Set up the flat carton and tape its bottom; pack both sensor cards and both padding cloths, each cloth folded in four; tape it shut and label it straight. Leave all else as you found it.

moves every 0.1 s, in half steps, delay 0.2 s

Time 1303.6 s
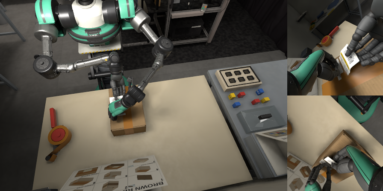C559 R462693360514534407489594533000t515541624i521554625m504554626r488549622l473551610e381653380 L465698341500600500599500515012t515467624i521440625m504440625r488439622l472437609e525656416

Rt500493500i500507500m500507500r500508500l500506500
Rt500491500i500511500m500508500r500509500l500510500 L500506503i500499500
Rt500492500i500512500r500508500l500508500
Ri499509500r500507500l500506500 Lt500501500i500498500
Ri500504500l500505500
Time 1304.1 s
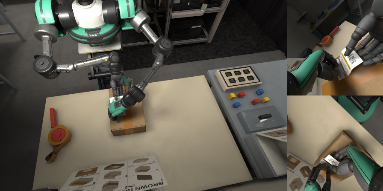C559 R462693360514534407489594533014t515534624i521563625m504562625r488558622l473560610e381653380 L465698341499600500599501515011t515466624i521441626m504440626r488439622l472437609e525656416

Ri500497500
Ri500495500 Li500498500
Rm500502500
Ri500497500
L502506501
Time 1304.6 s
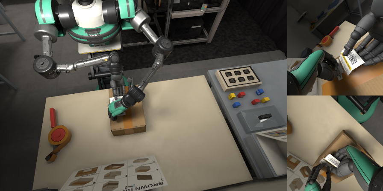C559 R462693360514534407489594533018t515531624i521565625m504562625r488564622l473566610e381653380 L465698341500600500599501515012t515466624i521440625m504440625r488439622l472437609e525656416

hold
Lm500499500
R499502504m501503500
R498502509 Lt501502501
R498502511m501504501
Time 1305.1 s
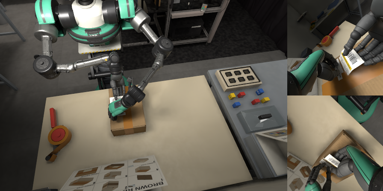C559 R462693360513534407489594533017t515530624i521563625m504562625r488564622l473566610e381653380 L465698341500600500599500515012t515466624i521439625m504440625r488439622l472437609e525656416

R497502513m500504501
R497502516
R497502516
R501500498500500500500i500499500 Lt500503500i499500501
Lt499503500
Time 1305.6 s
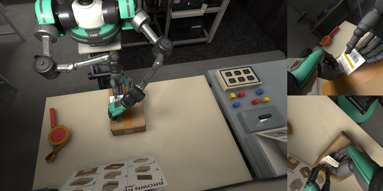C559 R462693363513534407489594533018t515530624i521564625m505563625r488564622l473566610e381654381 L465698341500600500599500515012t516466624i521439625m504439625r488439622l472437609e525656416

Lm500501500
Rm499502501 Lt499500500
Lt499499500
Lt499498500i501499500
hold
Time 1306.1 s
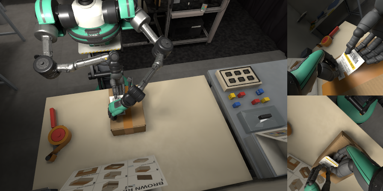C559 R462693363513535407489594533018t515530624i521563625m504565626r488564622l473566610e381654381 L465698341499600500599501515014t515468625i520440626m504440625r488439622l472437609e525656416

R500498500i500501501
R502494501m500501500
R499492504
R499492510m500498499
R497494516
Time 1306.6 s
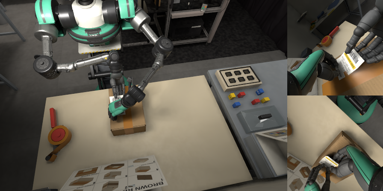C559 R462692363513534407489594533019t515530624i521564626m504566626r488564622l473566610e382654380 L465698341499600500599501515013t515467625i521439626m504440625r488439622l472437609e525656416

R497496521i501497498
R497498524i501496498m500498499
R497498524
R497496524i500496499m501498500 Lt498500500
R497496524i499496499
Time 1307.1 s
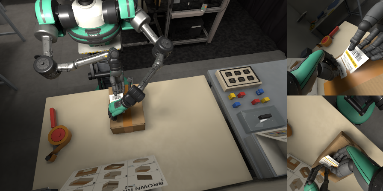C559 R461692366513534407489594533019t515530624i522565626m504565625r488564622l473566610e382654381 L465698341499600500599501515012t516466624i521439626m504440625r488439622l472437609e525656416

R496498523i499496499 Lt500501500i499499500
R496498520
R497498516i500501500m499501500
R498500514e505486497 Li500499500
R499500510e504478495
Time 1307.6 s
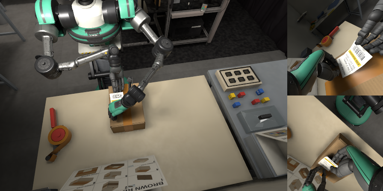C559 R460691372514534407489594533016t515530624i521561625m505563625r488564622l473566610e383654381 L465698341499600500599501515012t514467624i521440625m504440625r488439622l472437609e525656416

R499498507e504480495 Lt501500500
hold
L500506500t501501500
R501500498
Li500499501
